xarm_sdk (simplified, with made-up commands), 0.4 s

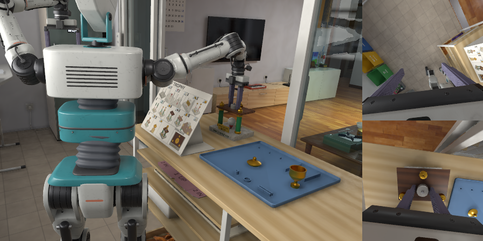R 397 -643 154, 0 1 -100, -91 -41 0, 48. L 476 223 382, 0 0 -100, 0 -100 0, 128. Base. Camera -1091 -178 567, 94 -12 -32, -11 -99 5
right.set_servo_cartesian([396.7, -643.0, 154.0, -180.0, 0.3, -65.8])
right.set_gripper_position(321)
left.set_servo_cartesian([476.0, 223.4, 382.2, 180.0, 0.0, 0.1])
left.set_gripper_position(850)
base.move(0.0, 0.0, 0.0)

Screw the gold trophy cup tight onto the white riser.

right.set_servo_cartesian([392.8, -643.3, 168.3, -179.9, 0.3, -65.7])
left.set_servo_cartesian([475.9, 223.4, 382.4, 180.0, 0.0, 0.1])
